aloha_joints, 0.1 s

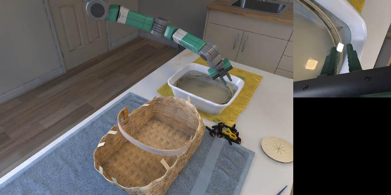R joints -46 71 82 65 146 72 -157, 697 237 130, 44 43 -79, 59 53 61, 20. Torso joints 211. Base. Camera 935 -797 778, -47 62 -62, 79 61 0
[-0.799, 1.231, 1.438, 1.133, 2.541, 1.259, -2.733, 0.18, 0.211, 0.000, 0.000, 0.000]

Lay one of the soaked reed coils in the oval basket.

[-0.795, 1.216, 1.438, 1.121, 2.561, 1.241, -2.761, 0.18, 0.211, 0.000, 0.000, 0.000]
